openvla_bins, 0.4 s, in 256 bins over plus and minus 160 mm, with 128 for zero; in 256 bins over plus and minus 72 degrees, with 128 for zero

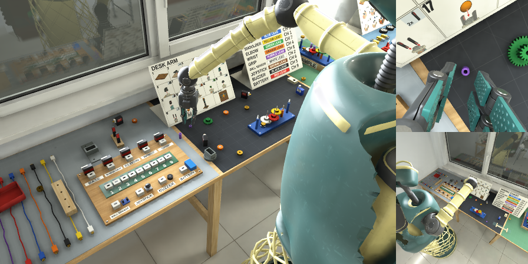R -42 -63 1513, 0 74 67, 98 12 -14, 29. Base. Camera 1017, 0 -75 -66

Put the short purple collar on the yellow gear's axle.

129 135 130 128 128 128 65 128 128 128
